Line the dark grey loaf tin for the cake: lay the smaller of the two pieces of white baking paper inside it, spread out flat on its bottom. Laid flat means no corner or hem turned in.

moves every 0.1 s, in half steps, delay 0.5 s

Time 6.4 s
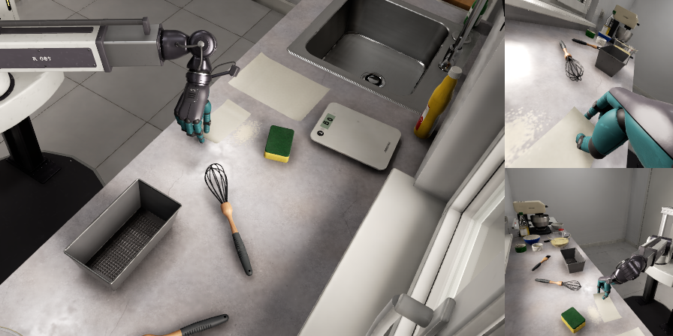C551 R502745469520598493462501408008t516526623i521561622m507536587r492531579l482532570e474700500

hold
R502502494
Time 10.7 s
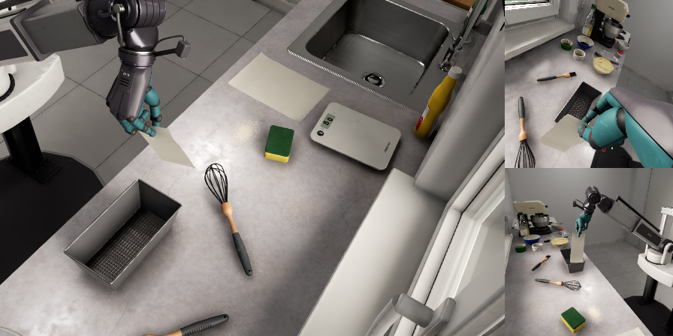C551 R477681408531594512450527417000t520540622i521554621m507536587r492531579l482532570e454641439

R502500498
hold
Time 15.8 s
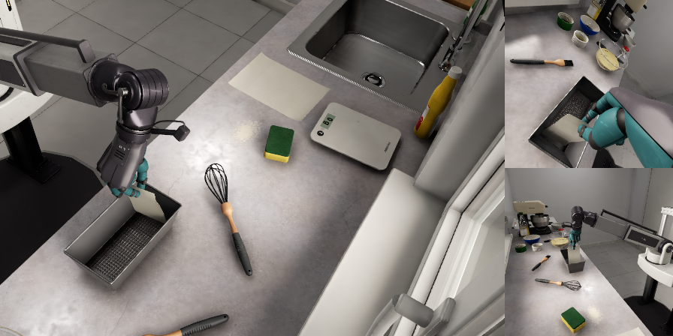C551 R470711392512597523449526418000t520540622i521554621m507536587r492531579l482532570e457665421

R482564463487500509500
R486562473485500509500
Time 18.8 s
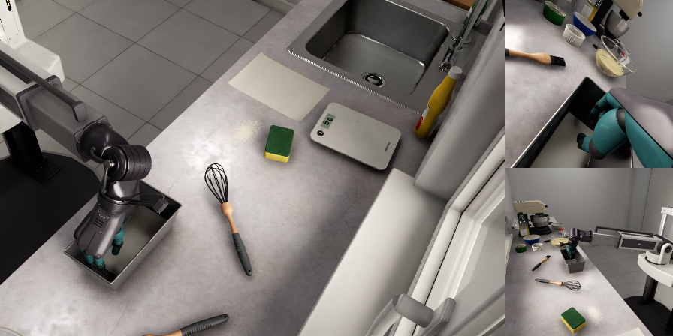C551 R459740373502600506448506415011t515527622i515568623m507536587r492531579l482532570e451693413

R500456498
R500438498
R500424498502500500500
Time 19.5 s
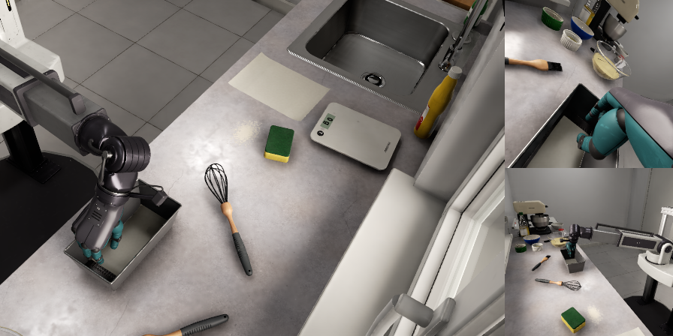C551 R459731373502600506448506415011t515527622i515568623m507536587r492531579l482532570e451683412

R500468498
hold
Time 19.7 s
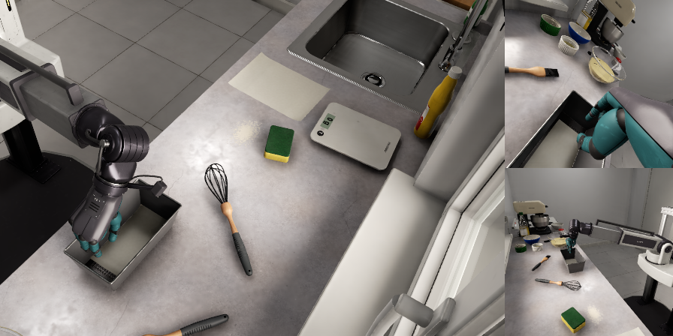C551 R459722373502600506448506415011t515527622i515568623m507536587r492531579l482532570e452675412

R502500500
hold
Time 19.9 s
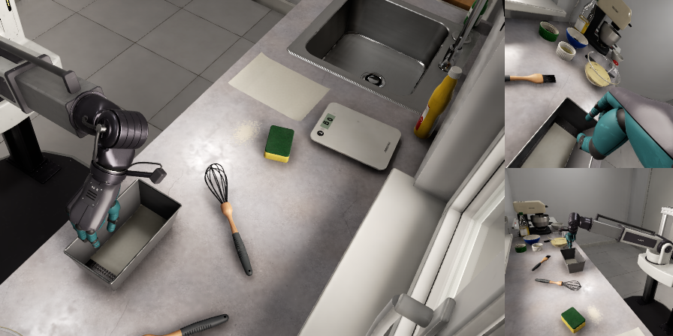C551 R459712373503600508448508415011t515527622i515568623m507536587r492531579l482532570e451667411

hold
hold
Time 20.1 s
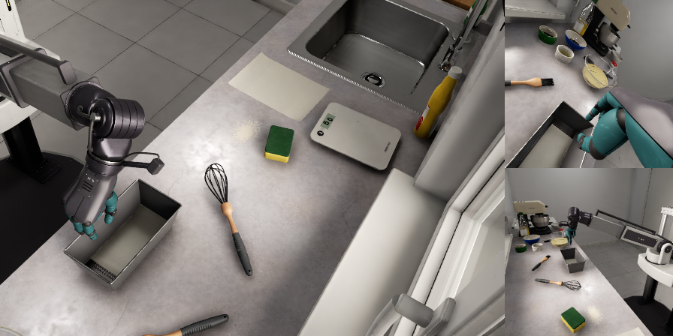C551 R458707373504599510448510415011t515527622i515568623m507536587r492531579l482532570e451663410

hold
hold
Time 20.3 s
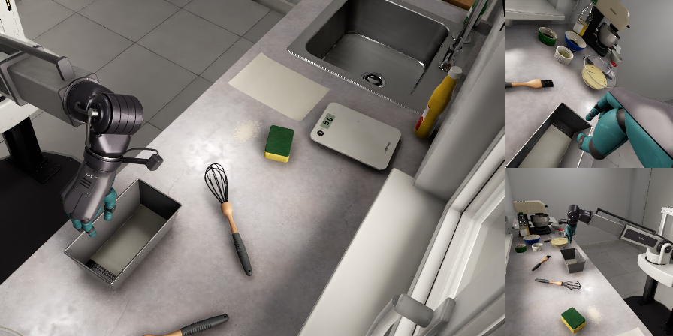C551 R459707373504599510448510415011t515527622i515568623m507536587r492531579l482532570e451663410

hold
hold
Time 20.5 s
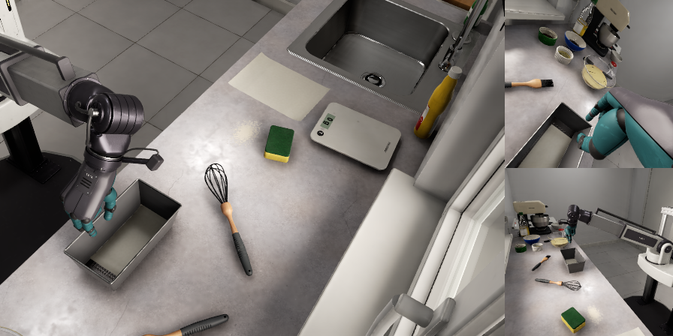C551 R459706373504599510448510415011t515527622i515568623m507536587r492531579l482532570e451663410

hold
hold
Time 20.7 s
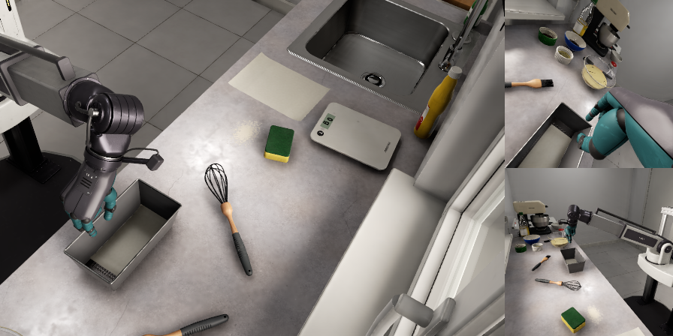C551 R459707373504599510448510415011t515527622i515568623m507536587r492531579l482532570e451663410

hold
hold
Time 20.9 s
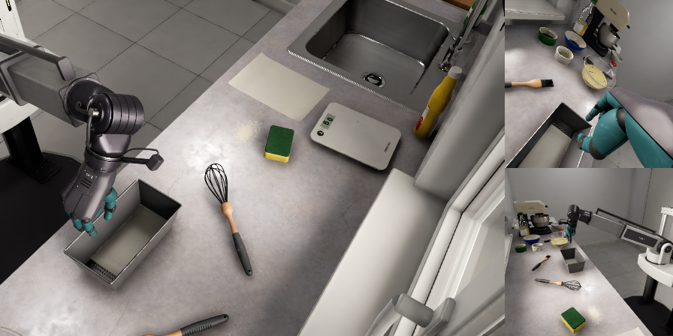C551 R459707373504599510448510415011t515527622i515568623m507536587r492531579l482532570e451663410

hold
hold
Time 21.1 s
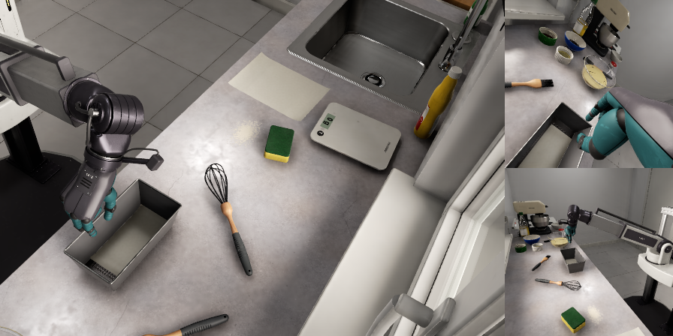C551 R459707373504599510448510415011t515527622i515568623m507536587r492531579l482532570e451663410

done
